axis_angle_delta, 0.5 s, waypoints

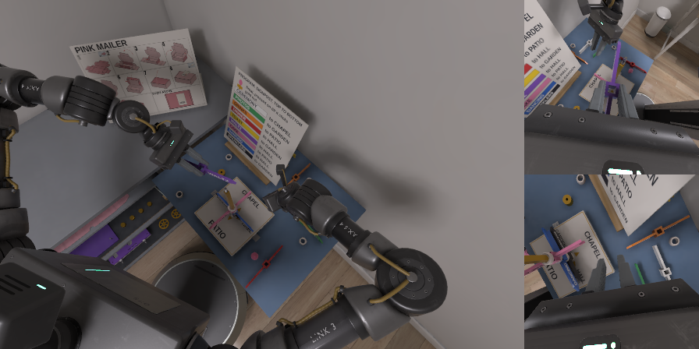R 525 -194 153, 26 33 -91, 79 -61 0, 22. L 454 8 333, 0 -70 -71, -100 0 0, 22. Base. Camera 263 -248 961, 36 14 -92, 40 -91 2

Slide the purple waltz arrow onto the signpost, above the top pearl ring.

right position: 0.0 0.0 0.0
left position: -2.4 -3.6 0.3; rotation: -0.01 0.01 -1.00 22.2; gripper: 0.0
base: 0.0 0.0 0.0
